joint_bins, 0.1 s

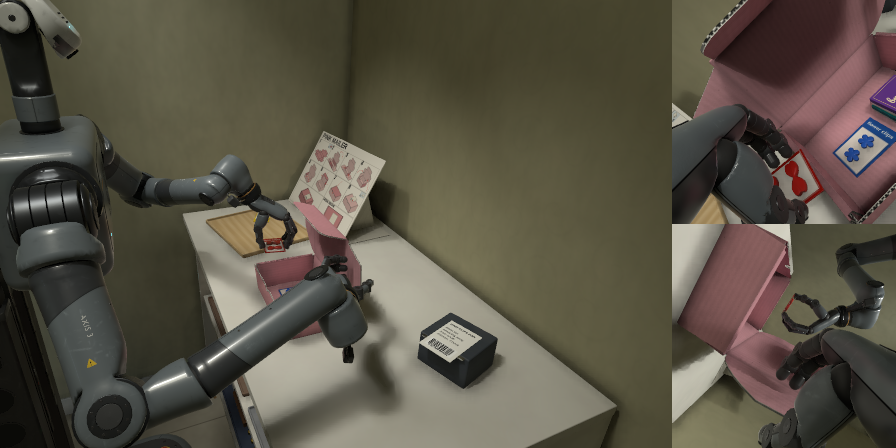R joints 3 40 4 109 111 -60 -148, 581 -206 165, 87 47 -15, -48 88 -2, 50, tips 17 13 124, 27 80 125, 6 80 124, -16 80 121. L joints 22 44 -41 130 22 -83 49, 502 102 117, 0 0 -100, -97 22 0, 46, tips 16 -14 123, 26 -77 124, 6 -76 124, -15 -74 120. Torso joints 632. Base. Camera 180 -947 681, 39 82 -42, 91 -42 3

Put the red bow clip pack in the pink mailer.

128 128 128 128 128 128 128 133 128 128 128 128 128 128 128 128 128 128 128 128 138 113 115 118 114 116 142 83 128 128 128 128 128 128 128 128 128 128 128 128 128 128 128 128
